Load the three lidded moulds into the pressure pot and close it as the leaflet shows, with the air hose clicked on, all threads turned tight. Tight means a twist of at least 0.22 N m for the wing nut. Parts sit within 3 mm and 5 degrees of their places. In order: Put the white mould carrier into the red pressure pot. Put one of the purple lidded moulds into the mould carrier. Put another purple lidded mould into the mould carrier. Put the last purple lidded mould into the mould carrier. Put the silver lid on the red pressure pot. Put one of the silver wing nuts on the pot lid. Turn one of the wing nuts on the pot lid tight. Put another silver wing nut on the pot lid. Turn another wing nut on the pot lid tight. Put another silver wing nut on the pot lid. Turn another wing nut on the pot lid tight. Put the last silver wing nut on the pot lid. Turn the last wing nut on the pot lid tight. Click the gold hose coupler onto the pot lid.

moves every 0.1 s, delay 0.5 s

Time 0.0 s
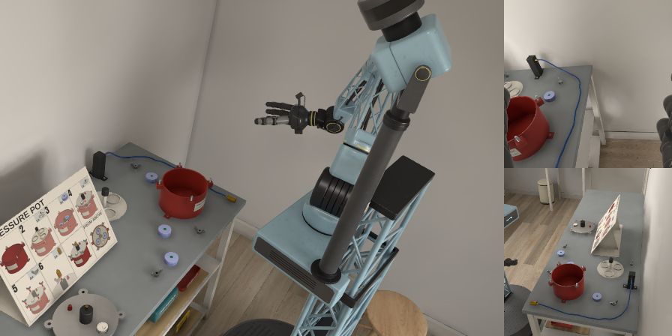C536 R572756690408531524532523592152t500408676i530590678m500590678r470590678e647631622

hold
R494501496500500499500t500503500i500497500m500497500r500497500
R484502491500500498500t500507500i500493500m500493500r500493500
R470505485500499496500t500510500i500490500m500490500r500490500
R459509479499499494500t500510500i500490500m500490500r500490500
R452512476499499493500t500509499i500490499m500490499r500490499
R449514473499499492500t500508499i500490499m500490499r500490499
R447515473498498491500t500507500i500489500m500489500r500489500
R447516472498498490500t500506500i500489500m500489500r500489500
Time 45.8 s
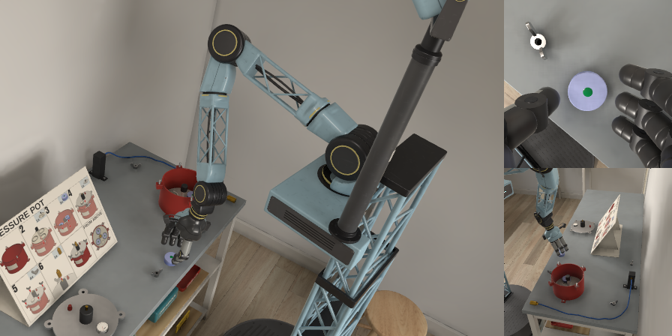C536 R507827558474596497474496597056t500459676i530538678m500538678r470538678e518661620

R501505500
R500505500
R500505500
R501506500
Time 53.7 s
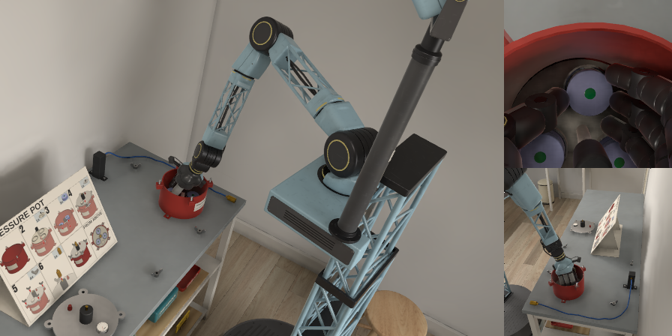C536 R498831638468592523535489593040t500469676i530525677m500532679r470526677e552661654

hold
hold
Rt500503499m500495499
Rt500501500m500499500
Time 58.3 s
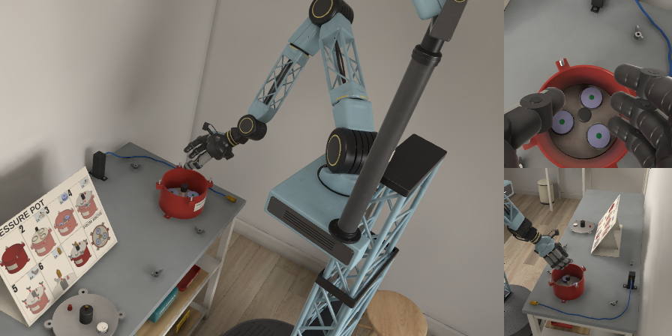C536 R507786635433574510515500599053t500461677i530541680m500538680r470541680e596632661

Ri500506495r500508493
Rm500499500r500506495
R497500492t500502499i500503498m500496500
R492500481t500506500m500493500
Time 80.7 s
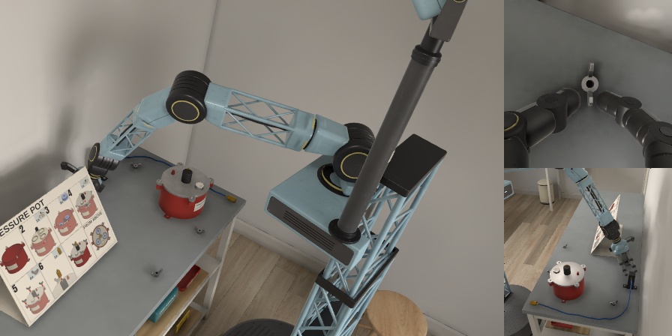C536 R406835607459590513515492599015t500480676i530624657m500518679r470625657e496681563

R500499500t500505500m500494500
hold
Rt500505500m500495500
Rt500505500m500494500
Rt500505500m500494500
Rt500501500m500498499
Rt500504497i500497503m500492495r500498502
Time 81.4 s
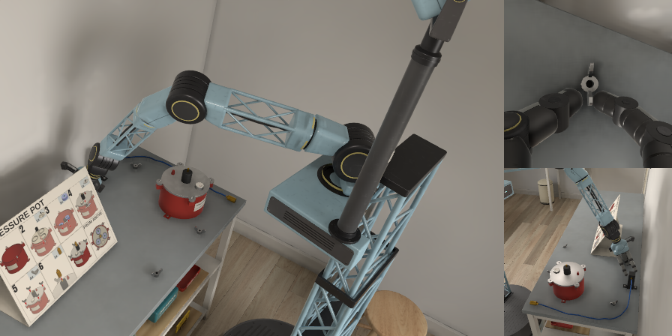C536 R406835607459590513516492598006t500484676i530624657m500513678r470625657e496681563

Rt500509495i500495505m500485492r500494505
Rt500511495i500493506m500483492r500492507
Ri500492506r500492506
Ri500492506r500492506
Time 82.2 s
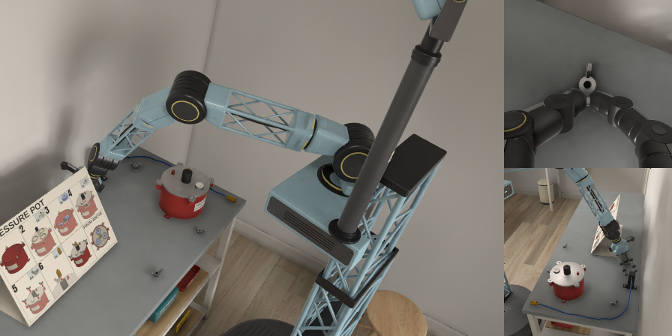C536 R406835607459590513515492598000t500488675i530617663m500509677r470618663e496681563

R512484503500500501500i500492505r500493504
R511488502i500492504r500493504
R512488504500500501500
R512487502500500501500
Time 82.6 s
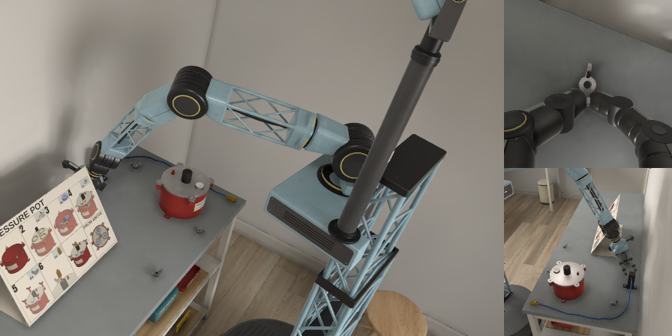C536 R409830608459590514515492598000t500488675i530607670m500509677r470607670e497674567

R511485502500500502500i500496501r500498501
R513480503501500503500
R513473505502500504500e525478540
R514470505502500505500e521476526
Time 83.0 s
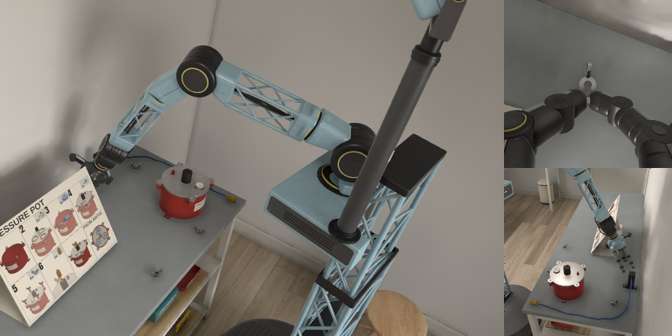C536 R414824609457589514516492598000t500488675i530598675m500509677r470600674e502664582

R515470503502500506500e520475520
R522463508503500507500e525468520
R532454514503501507500
R541452518502501506500
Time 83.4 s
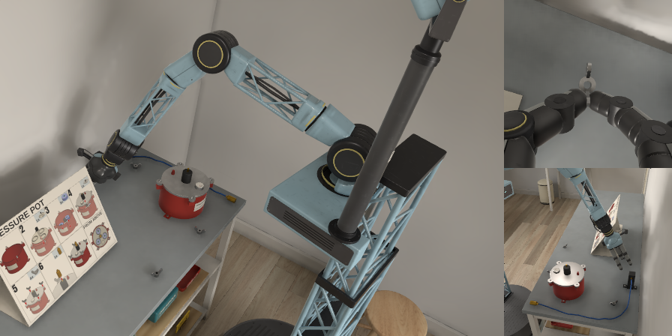C536 R419815611454587517516490598000t500488675i530594676m500509678r470598675e511656602

R546459521502501505500
R551470524501501504500
R555479526500501502500
R559490528499501500500
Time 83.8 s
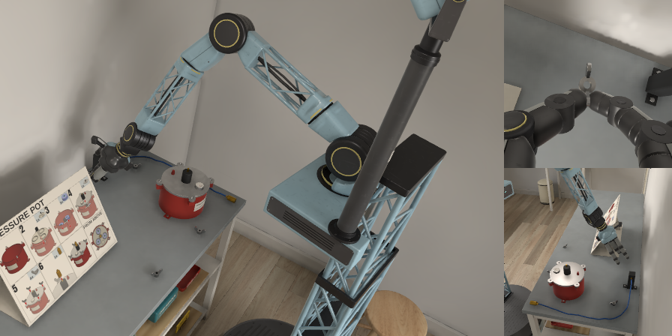C536 R428799614445581521518487598000t500488675i530594676m500509678r470598675e522642613

R560499529499501499500
R559507529498501497500
R559512528497502495500
R559517526496502494500
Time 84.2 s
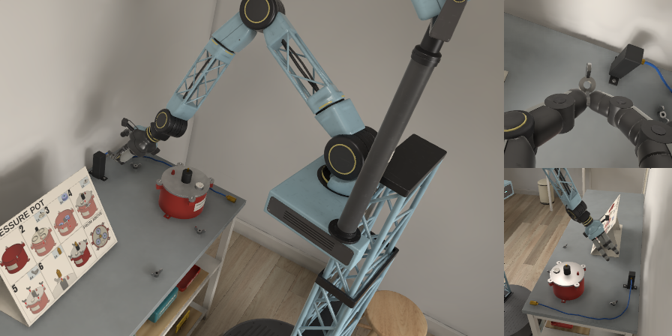C536 R450784625441577523520487597000t500488675i530594676m500509678r470598675e542628628

R558519524496501493500
R555520523495500491500
R549518521495500490500
R534517518496501492500
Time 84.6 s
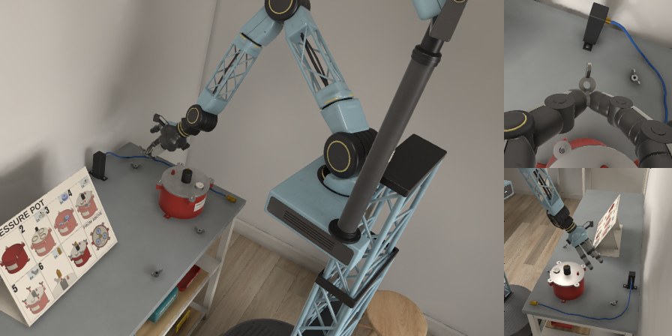C536 R475786638444580522522488597000t500488675i530594676m500509678r470598675e559626640

R518515515497501494500
R507510509498500496500
hold
hold
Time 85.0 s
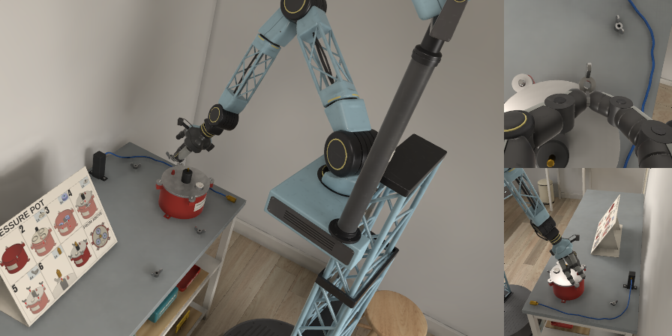C536 R498794649454587518521491597000t500488675i530594676m500509678r470598675e571626648

hold
hold
hold
hold
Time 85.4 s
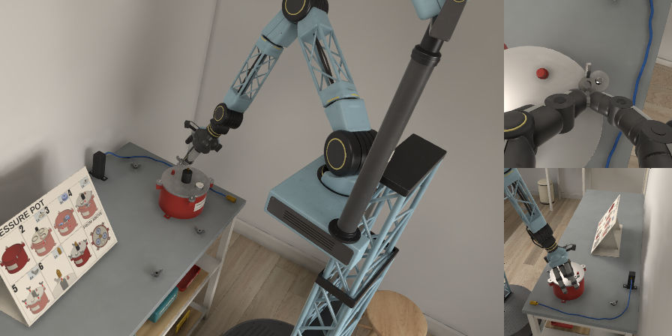C536 R503798653459590515521493597000t500488675i530594676m500509678r470598675e571627649

R499500501
R499500501
hold
hold
R500502508499500500500
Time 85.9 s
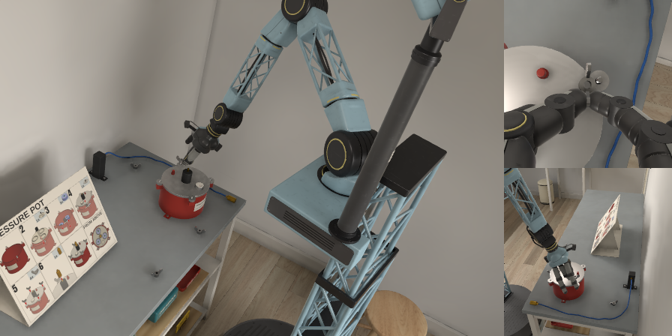C536 R503798653460590515521493597000t500488675i530594676m500509678r470598675e571627648

R499505515497500499500
R499508514497500499500
R499509508498500500500
R500506502
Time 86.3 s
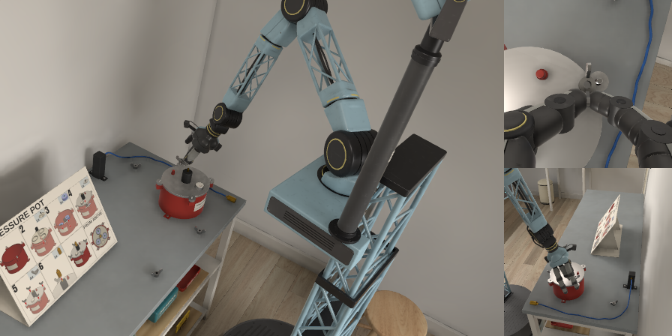C536 R503798653460590515521493597000t500488675i530594676m500509678r470598675e570627648

R501502501
hold
hold
hold
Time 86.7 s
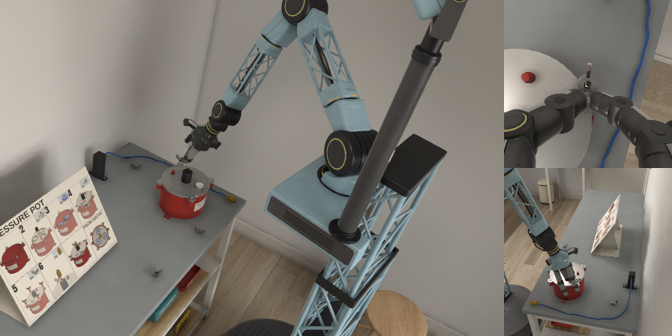C536 R502801658461591512521496598000t500488675i530594676m500509678r470598675e572631651

R500501500
R500503499
R500505500
R500505500
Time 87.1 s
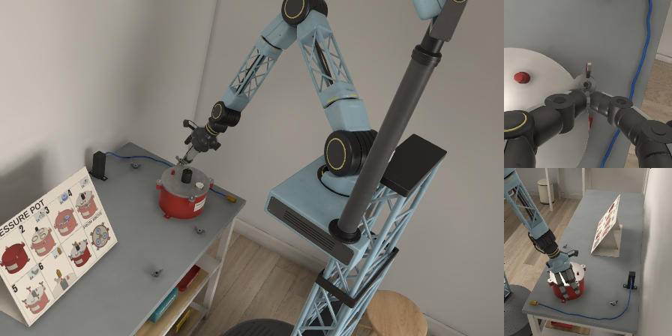C536 R503802658460591512521496598000t500488675i530594676m500509678r470598675e572631652

R500504500
R500500500
hold
hold
hold
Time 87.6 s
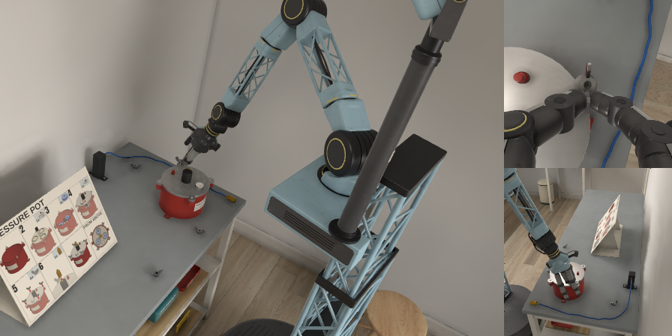C536 R502804658460591512521496598000t500488675i530594676m500509677r470598675e572633653

hold
hold
Rm500485493r500499500
R500500500500502500500t500505498m500493497
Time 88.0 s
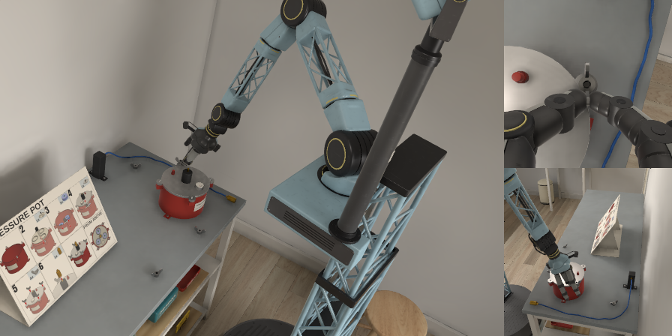C536 R503804658460591512521496598000t500488675i530594676m500509677r470598675e572633653

R500500499500505500500t500499500m500499500r500501500
R499500499500507500500m500501500r500501500
R499500499500507499500t500499500
R499500499499504498500t500499500m500501500
R498499500498501496500t500498500i500504498m500502500r500503498
R496498500497500493500t500494500i500507497m500506499r500506497
R495498501496500491500t500491500i500515492m500511499r500514491
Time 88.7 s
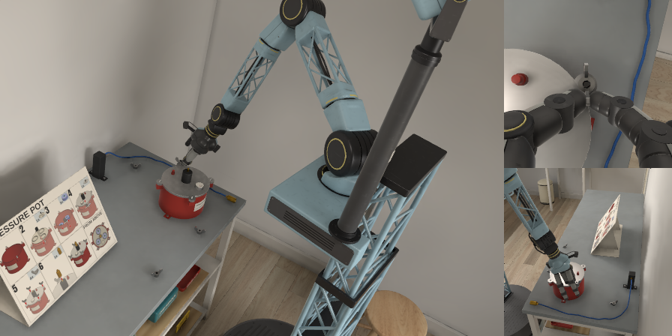C536 R503804658461591515527496596001t500486675i530594676m500511678r470599675e570633652

R493499501495500490500t500488500i500521488m500512500r500515490
R494499501495500490500t500488501i500519488m500511501r500514490
R495499501496500490500i500515490r500513490
R495499501496500489500t500496500i500508493r500510492
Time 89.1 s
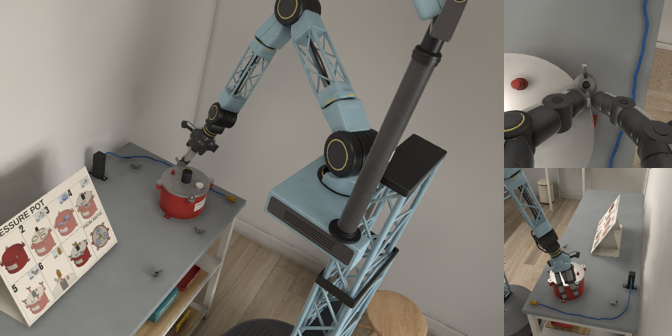C536 R502804658467593513531497595006t500484675i530597675m500513678r470601674e562630645

R494499502495500488500i500505496
R493499502495500488500i500503497
R494500502496500490500i500503497
R497500501498500492500i500504496r500501499
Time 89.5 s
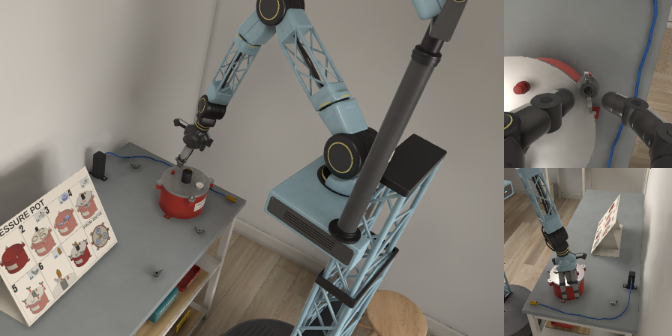C536 R500804658480598507531499595031t500472676i530620661m500526678r470618663e546627631

hold
Ri500503497
Ri500503497
hold
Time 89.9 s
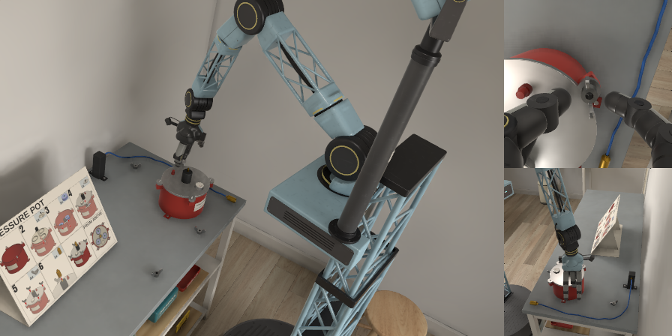C536 R498803659496600500531501595033t500471676i530622660m500527678r470624658e531631616

Ri500503497
R499500500
R495500507
R491500516500501500500i500503497
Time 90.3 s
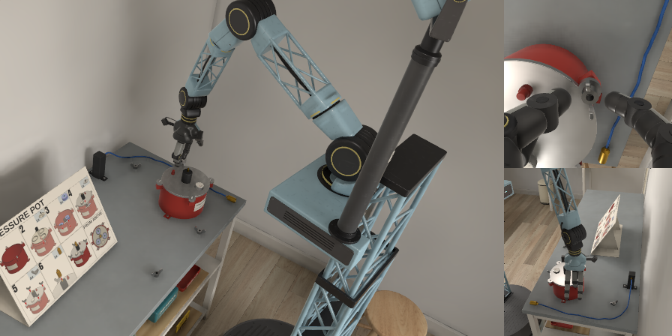C536 R498803659500600500531500595033t500471676i530620661m500527678r470625657e528632613

R494500525500502500500
R502500529500503500500i500503497
R516499525500503500500i500503497
R529500515500503500500i500503497
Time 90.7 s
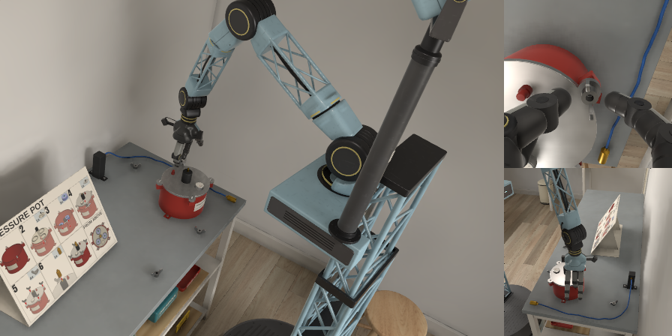C536 R497803660500600500531500595033t500471676i530619662m500527678r470625657e528633613

R531500495500503500500
R524500475500503500500i500505496
R504500468501503500500t500501500i500506495
R483501470500503500500
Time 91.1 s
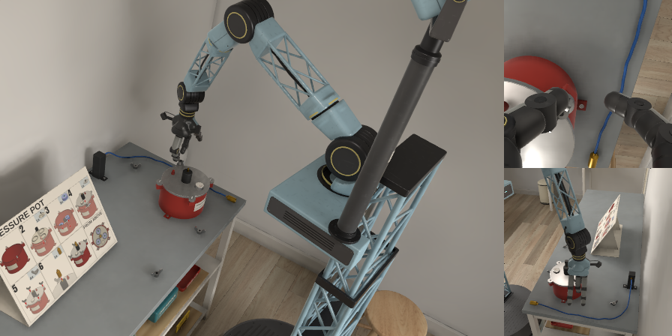C536 R497803670500600500535500594036t500468676i530617664m500527678r470625657e529636618

R471501487500503500500t500498501i500505496
R469501507500503500500t500497501i500505496
R483500524500503500500t500497501
R502500533500503500500t500498500i500504496
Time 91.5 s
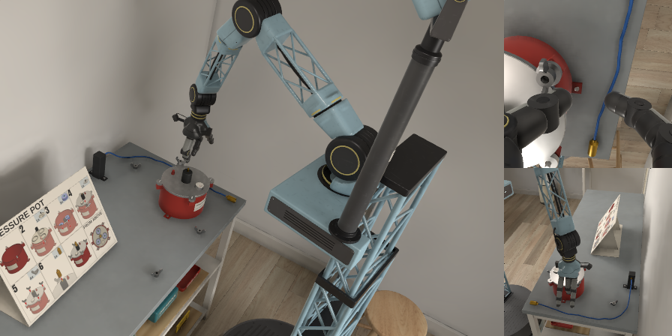C536 R506803664500600500539500592031t500473675i530618663m500527678r470625657e532631618

R520500524500503500500
R533500507500504500500i500502498
R529500486500504500500t500503499
R518501469500502500500
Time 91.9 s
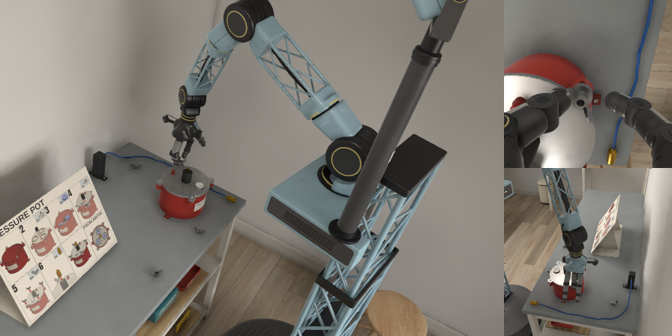C536 R496804665500600500544500590035t500469676i530622660m500527678r470625657e527635614

R496500467500502500500t500501500
R477501476500503500500
R470501496500503499500t500498501
R473501516500503499500
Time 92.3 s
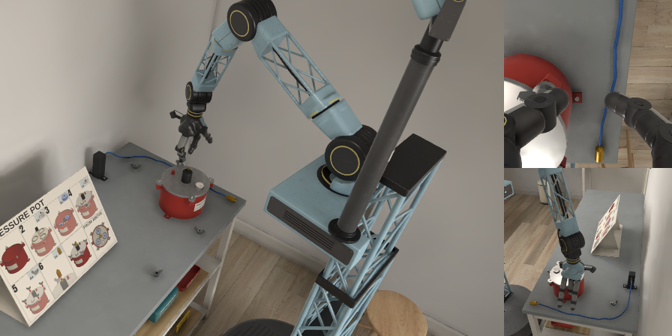C536 R505804669500600500549500587034t500470676i530624657m500527678r470625657e531633619

R490500528500503500500t500497501
R511500531500503501500
R527500517500503501500
R534500499500503500500t500502499
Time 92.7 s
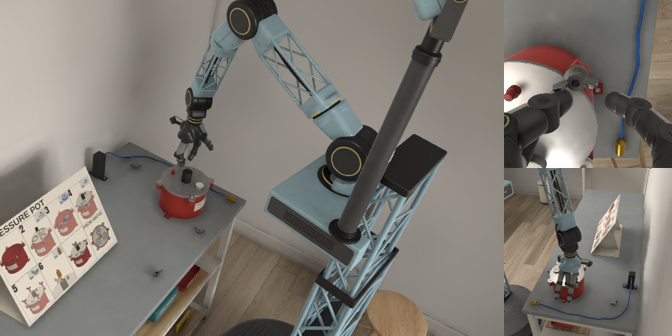C536 R500804660500600500553500585032t500472675i530625657m500527678r470625657e527633612

R525501479500503500500t500503499
R510500466500503500500
R489500470500502499500
R472501482500502499500
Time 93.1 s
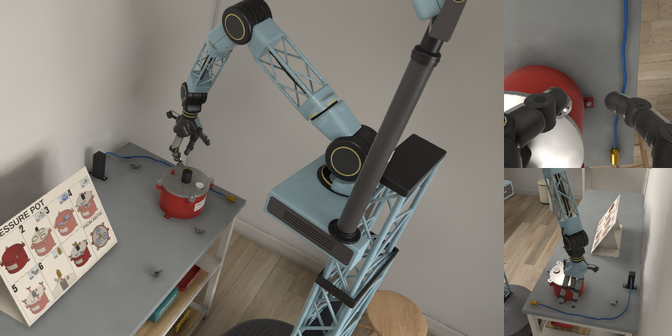C536 R501804671500600500557500583037t500467677i530625657m500527678r470625657e528636617

R470501503500503500500
R479501521500503500500t500498501
R499500530500503500500t500498501
R517500527500503500500
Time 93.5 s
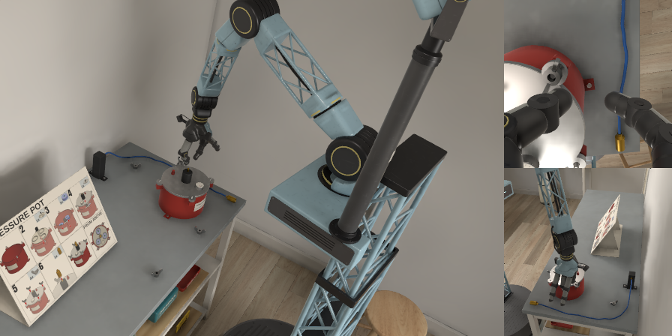C536 R506804661500600500561500580032t500472675i530625657m500527678r470625657e529632614

R530500511500504500500
R533500491500504500500t500503499
R522501473500502500500t500503499
R502500465t500502499
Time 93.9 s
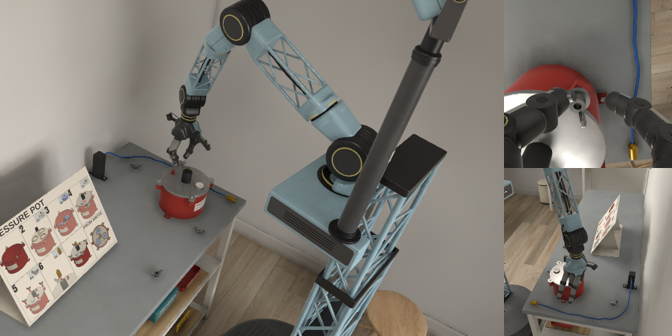C536 R497804666500600500564500577035t500469676i530625657m500527678r470625657e525636612

R481501474
R468501490500500499500
R472501509t500498501
R484501524t500497501
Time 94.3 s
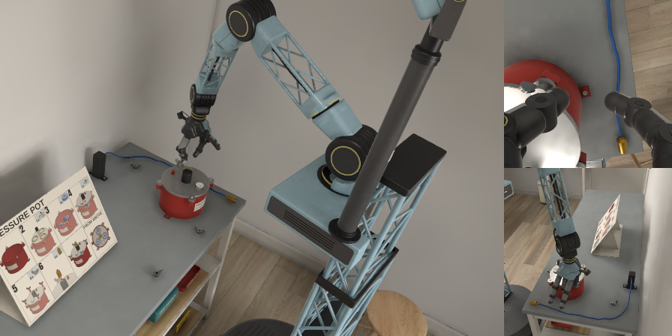C536 R508804666499600500568501573033t500471676i530625657m500527678r470625657e530633616

R500500528
R512500522
R516500513
R515500507t500504499
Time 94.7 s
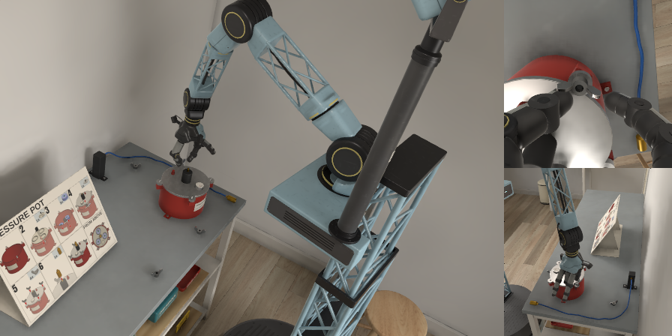C536 R498804660500600500568500573032t500472675i530625657m500527678r470625657e524635609

R512500504t500508499
Rt500512498
R508501502t500515497
Rt500517497
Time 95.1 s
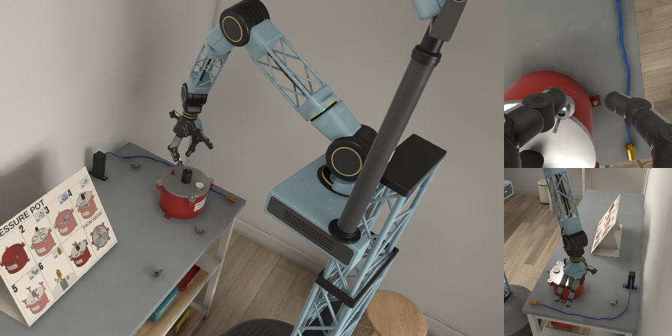C536 R499804669500600500568500573041t500463677i530625657m500527678r470625657e526637614

R508501501t500519496
Rt500521495
R510501500t500522495
R514501500t500523494
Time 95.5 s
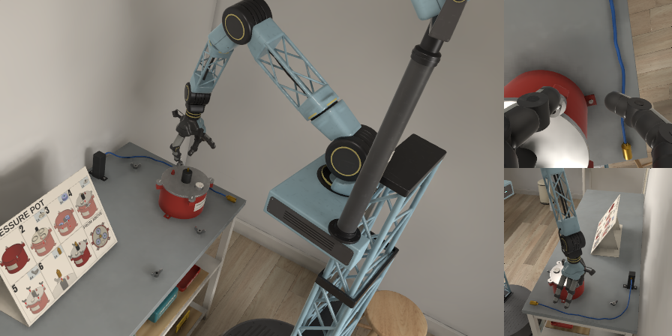C536 R501804670500600500568500573044t500460678i530625657m500527678r470625657e527636615

Rt500523494
R513501500t500524493
Rt500526493
Rt500526492
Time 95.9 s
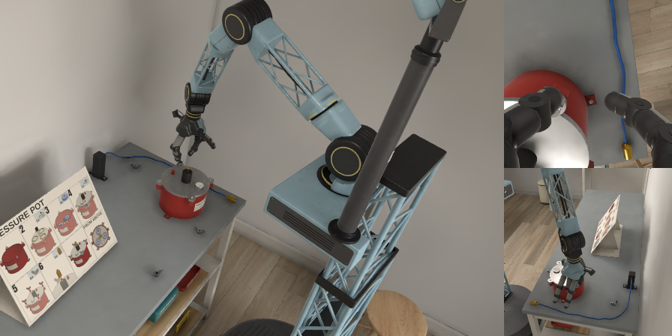C536 R501804670499600500569500573041t500463677i530625657m500527678r470625657e527636615

Rt500525492
Rt500525492
Rt500526492
hold
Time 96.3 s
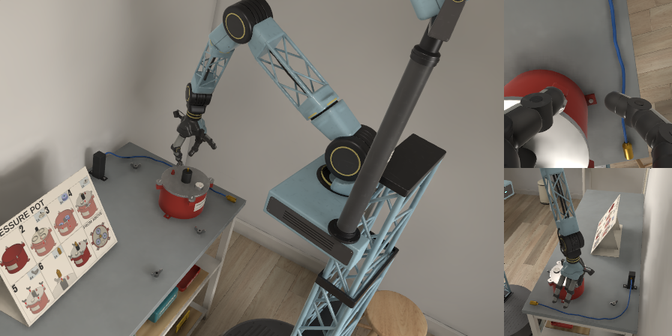C536 R501804669499600500569501572038t500466677i530625657m500527678r470625657e527636615

Rt500526491
R513500502t500526491
R508499502
R499497500t500526491
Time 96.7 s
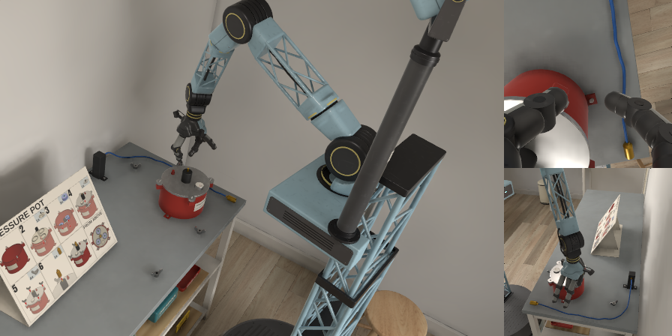C536 R501804669499600500569501572037t500467676i530625657m500527678r470625657e527636615

R494489501500497500500t500507498m500496500
R493478501501496500500t500496501m500495500
R483476503502492502500t500488503m500495500
R465485504505486504500t500494502m500498500
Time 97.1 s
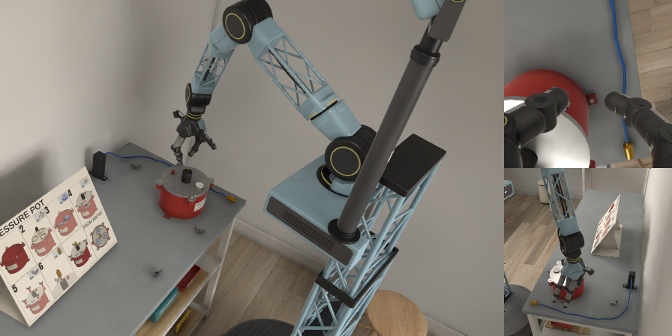C536 R501804669499600500569501572034t500470676i530625657m500527678r470625657e527636615

R455500508506482505500t500503500i500499501m500496498r500499501
R455513510507479507500t500500501i500501500m500498500r500500501
R461522511507478509500t500503500m500497500
R466527511507478510500t500501500i500499500m500499500
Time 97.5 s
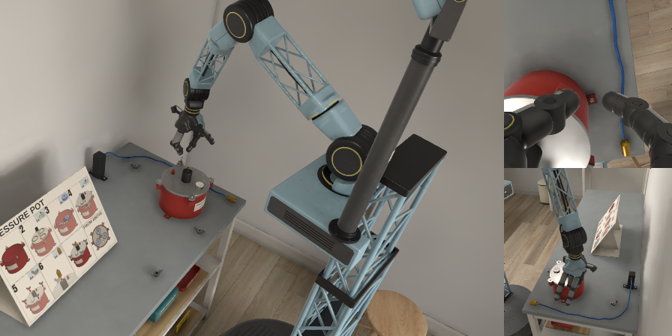C536 R496797670498600502565500576025t500475675i530625657m500523678r470625657e527632611

R469532511506478510500t500506498i500497503m500492497r500497502
R470535511505478511500t500502500i500501499m500499500r500501499
R472537511504479512500t500502500i500503497m500498500r500501499
R475537510503482511500t500505499i500499500m500493498r500501499
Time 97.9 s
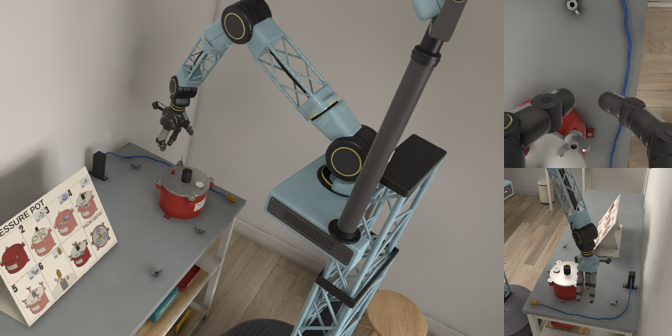C536 R477801673487599508539497592023t500474676i530626656m500521678r470625657e526637616

R481534507502486509500t500501501i500503497m500502501r500503497
R488527503501490507500r500505496
R496517502500495505500i500505496m500506502r500505496
R500507501i500505496r500504496
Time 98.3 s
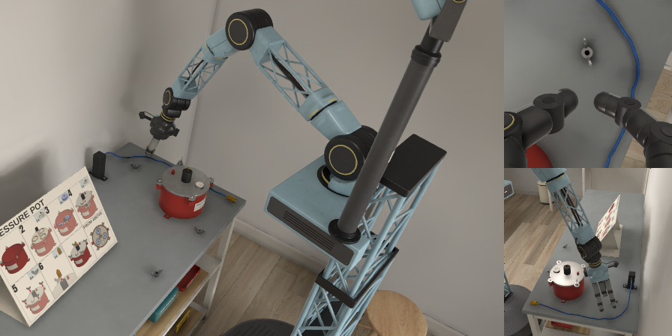C536 R463816677470595508507494600016t500478675i530622659m500517677r470621660e533653635

Ri500505496r500501499
Ri500502498r500502498
R501500500500500500500
R501501500r500503497
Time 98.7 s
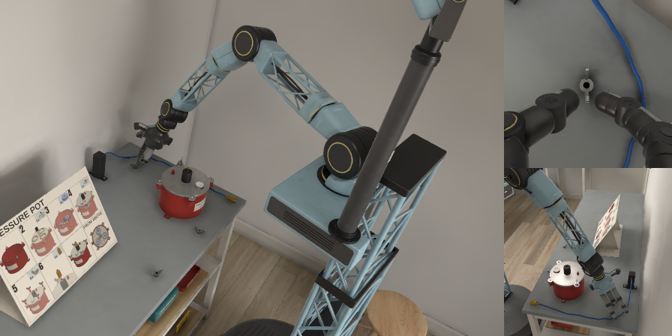C536 R456828679461592504491493599016t500479676i530621660m500518678r470624658e540667647

R501503500500499500500
R502505500
R502506501r500503497
R501506500
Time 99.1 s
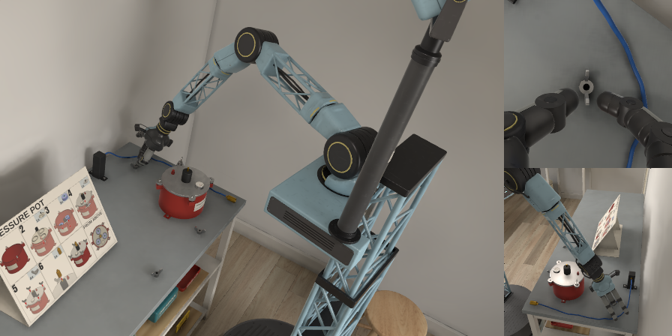C536 R456828679460592503492493599017t500478676i530624657m500519678r470623659e541668648

R501506499
R501506500
R500505500
R500505500
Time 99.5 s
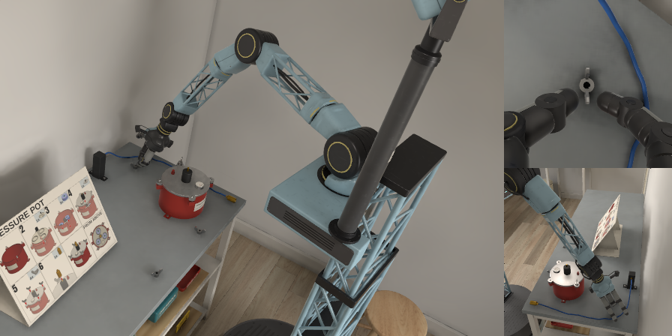C536 R457830679460592503491493599017t500478676i530624657m500519678r470622659e542670649

R500504499
R500504500
R500504500
R500505500
